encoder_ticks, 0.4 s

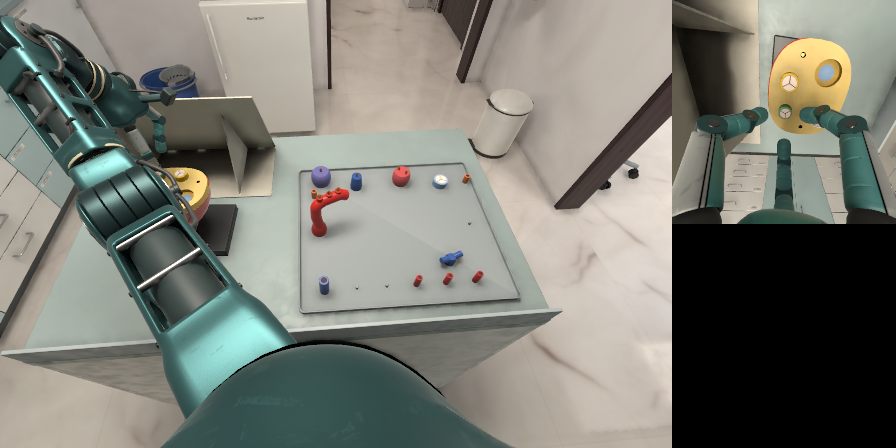R joints -38 76 42 -37 -98 -128, 606 321 1071, -1 -3 -100, -89 46 0, 44, tips 0 -30 152, 26 15 152, -26 15 152. Torso joints 622. Base. Head -5 54. Camera 102 -6 1506, 58 -5 -81, -9 -100 0
1620,2917,2521,1630,938,597,44,0,-30,152,26,15,152,-26,15,152,622,0,0,2048,1992,2668

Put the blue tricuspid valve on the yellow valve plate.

1682,3047,2432,1642,934,540,47,0,-32,152,28,16,152,-28,16,152,622,0,0,2048,1994,2668
